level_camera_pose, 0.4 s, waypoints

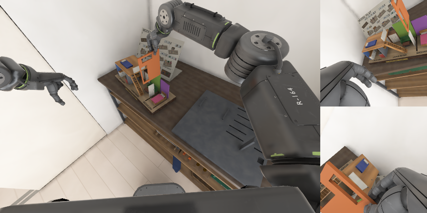R -31 294 565, 2 100 7, -66 -4 75, 0, tips 13 32 104, 19 45 105, 5 44 105, -9 35 47, -18 35 43. L -332 311 294, 0 100 0, -11 0 -99, 60, tips 13 -3 105, 20 -75 105, 5 -75 105, -8 -33 56, -18 -33 50. Base. Camera 639, 0 79 61, 100 0 0
R492574391502600507434496575000t500500500i500500500m500500500r500500500l500500500 L417578324500600500489500401060t500500500i500500500m500500500r500500500l500500500 B500500500

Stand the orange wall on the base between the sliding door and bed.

R490603391502600506433497574000t504531483i497483492m499485490l501499501 L417578324500600500489500401059m500501500l500500501
